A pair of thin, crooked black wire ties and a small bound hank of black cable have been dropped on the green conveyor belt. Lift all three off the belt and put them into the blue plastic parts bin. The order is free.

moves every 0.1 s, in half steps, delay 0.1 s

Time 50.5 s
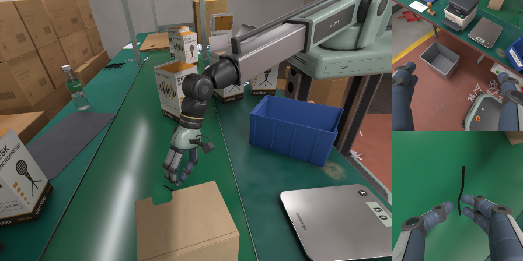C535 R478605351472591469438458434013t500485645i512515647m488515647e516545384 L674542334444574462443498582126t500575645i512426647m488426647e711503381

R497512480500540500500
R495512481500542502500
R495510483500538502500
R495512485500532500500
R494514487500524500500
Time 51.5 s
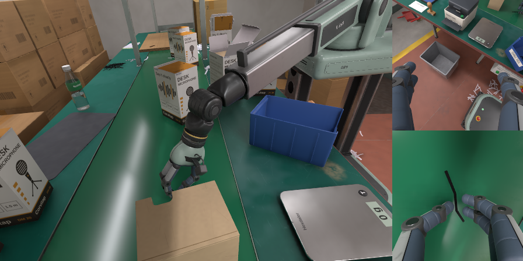C535 R476610346462591481419458460012t500486645i512515647m488515647e519550372 L674542334444574462443498582126t500575645i512426647m488426647e711503381

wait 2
R500504500
R500506500t500497502
hold
Rt500496502
hold
Rt500495502
hold
Rt500494502
R498508500t500503501i500495500m500494500
R500512500
R498516500t500504501i500495500m500494500
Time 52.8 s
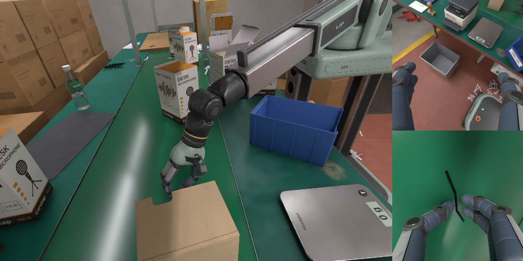C535 R476610346462591481419458460008t500488645i512513647m488513647e519550372 L675542334444574462443498582126t500575645i512426647m488426647e710503381

R500516500t500503501i500495500m500494500
R498514498t500502501i500495500m500494499
R498512498t500501502i500495500
R498510498t500502500i500495498m500494498
Rt500510495i500488494m500487494
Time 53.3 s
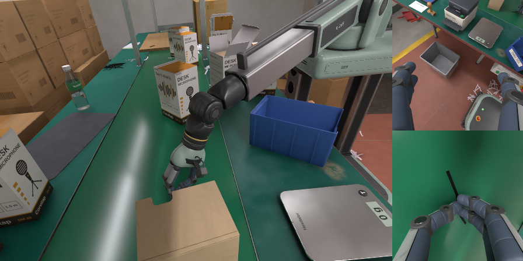C535 R476612346462591481419458460000t500498643i512507647m488507647e519552372 L675542334444574462443498582126t500575645i512426647m488426647e711503381

Rt500518489i500481490m500480490
Rt500519488i500481490m500479489
Rt500518489i500482491m500481490
Rt500518488i500482490
R500502500t500519488i500481490m500480489
R502496502t500519487m500479489
R504486501
R507474503
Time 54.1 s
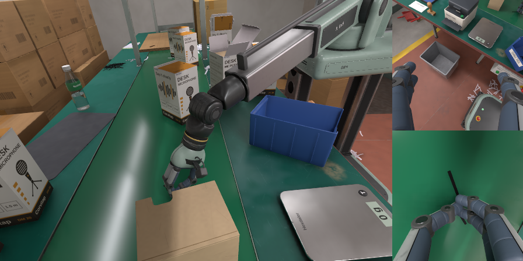C535 R476612346462590481419457460000t500499643i512505646m488505646e519552372 L674542334444574462443498582126t500575645i512426647m488426647e710503381

R509462505i500481489
R509456505
R509462505
hold
hold
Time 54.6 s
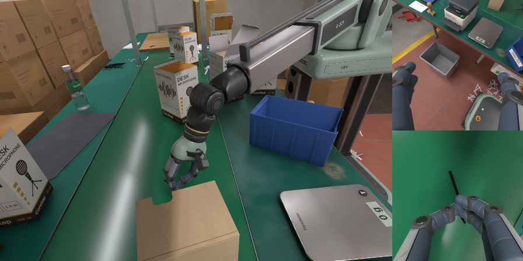C535 R477606347462591481419458460000t500500642i512505646m488504647e520546373 L674542334444574462443498582126t500575645i512426647m488426647e710503381

hold
hold
R509476507503496495500
R520452513507494493500
R537424524508490488500
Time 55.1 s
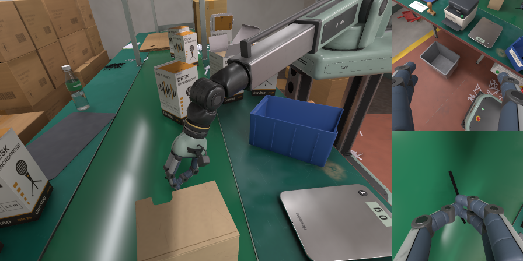C535 R479602347464592482419460458000t500500642i512505646m488504647e521543374 L674542334444574462443498582126t500575645i512426647m488426647e711503381

R550408532511486484500
R566404543513484480500
R580404551512482478500
R591412557512482478500
R598418562512482478500
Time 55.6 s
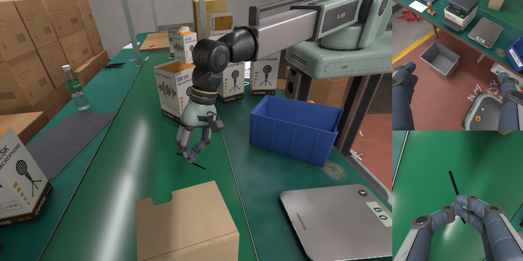C535 R490586355476596485419472448000t500500642i512505646m488504647e524528378 L674542334444574462443498582126t500575645i512426647m488426647e710503381

R605428565512482476500
R607436567512482476500
R609444568510480476500
R612448570510480476500t500519488
R614456572510480476500
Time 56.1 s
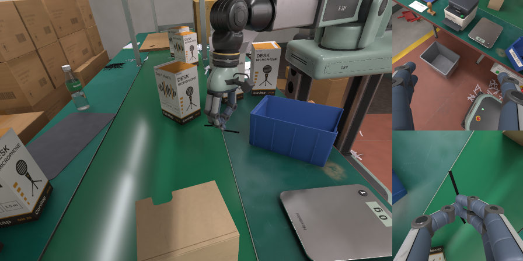C535 R511573368493599491424489436000t500500642i512505646m488504647e535515387 L674542334444574462443498582126t500575645i512426647m488426647e710503381

R616460571510482474500
R616466573508482474500
R618472573508482474500
R618480573506480475500
R618490573506480475500
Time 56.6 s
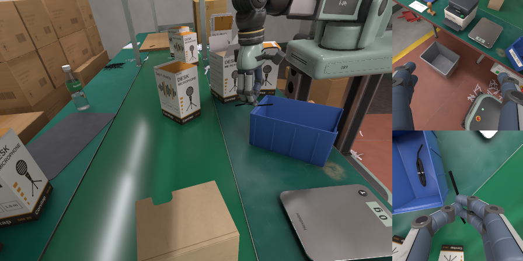C535 R535566383510599496433504426000t500500642i512505646m488504647e547508398 L674542334444574462443498582126t500575645i512426647m488426647e710503381

R618510571506482475500
R613532566506484477500
R594568551506488479500
R571596532507492481500
R548620518505496483500
